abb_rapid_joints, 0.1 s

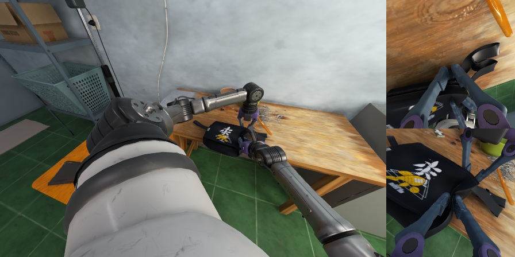R joints 59 -23 -88 47 -129 25 10, 484 343 24, 31 78 -54, 93 -37 0, 5. L joints 44 47 -35 81 61 -94 -122, 551 399 29, 9 -9 -99, 65 -75 12, 7. Torso joints 110. Camera 77 74 505, 32 65 -69, 90 -45 0
T_ROB_R: MoveAbsJ [59.1,-22.7,-87.8,47.5,-128.6,24.7,9.6], vmax, fine, tool0;
T_ROB_R: g_MoveTo 4.8;
T_ROB_L: MoveAbsJ [43.8,46.6,-35.3,81.2,60.9,-94.3,-121.7], vmax, fine, tool0;
T_ROB_L: g_MoveTo 7.2;
Set_torso [110.1];

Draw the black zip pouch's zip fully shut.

T_ROB_R: MoveAbsJ [59.1,-22.8,-87.9,47.4,-128.5,24.6,9.4], vmax, fine, tool0;
T_ROB_R: g_MoveTo 6.6;
T_ROB_L: MoveAbsJ [45.7,43.9,-36.3,79.1,59.6,-93.8,-121.7], vmax, fine, tool0;
T_ROB_L: g_MoveTo 0.3;
